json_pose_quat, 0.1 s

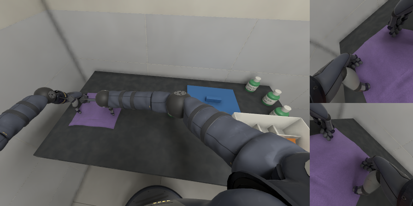R 627 92 17, 1 5 -100, 98 -21 0, 67, tips 15 6 124, 21 87 125, 4 87 125, -13 88 122, -28 90 109. L 688 268 16, -3 -5 -100, -89 45 1, 67, tips 15 -6 124, 21 -88 125, 4 -87 125, -13 -88 122, -27 -90 109. Base. Head -15 50. Camera 124 -20 606, 62 -17 -77, -26 -97 0
{"right": {"position": [0.627, 0.092, 0.017], "rotation": [0.015, -0.778, -0.628, -0.018], "gripper": 0.067, "thumb": [0.015, 0.006, 0.124], "index": [0.021, 0.087, 0.125], "middle": [0.004, 0.087, 0.125], "ring": [-0.013, 0.088, 0.122], "little": [-0.028, 0.090, 0.109]}, "left": {"position": [0.688, 0.268, 0.016], "rotation": [0.026, 0.524, -0.851, 0.012], "gripper": 0.067, "thumb": [0.015, -0.006, 0.124], "index": [0.021, -0.088, 0.125], "middle": [0.004, -0.087, 0.125], "ring": [-0.013, -0.088, 0.122], "little": [-0.027, -0.090, 0.109]}, "base": [0.000, 0.000, 0.000], "head": [-0.264, 0.873]}

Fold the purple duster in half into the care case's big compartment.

{"right": {"position": [0.627, 0.092, 0.013], "rotation": [0.012, -0.778, -0.628, -0.020]}, "left": {"position": [0.688, 0.267, 0.012], "rotation": [0.023, 0.524, -0.851, 0.015], "gripper": 0.068, "middle": [0.004, -0.088, 0.125], "ring": [-0.013, -0.089, 0.122], "little": [-0.027, -0.090, 0.108]}}
